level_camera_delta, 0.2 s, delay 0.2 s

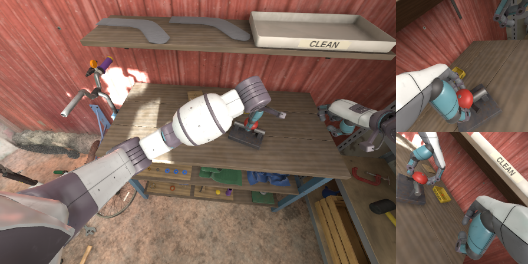R 497 481 411, 16 94 32, -35 -25 90, 9, tips 24 37 133, 26 79 136, 8 54 92. L 232 532 468, 0 100 0, -48 0 -88, 52, tips 21 -21 153, 33 -93 155, 9 -92 154. Base. Camera 1438, 0 79 61, 100 0 0

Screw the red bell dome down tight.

R500500500t500500500i500500500m500500500 L500500500500534500483t502475495i499515497m500514496 B500500500
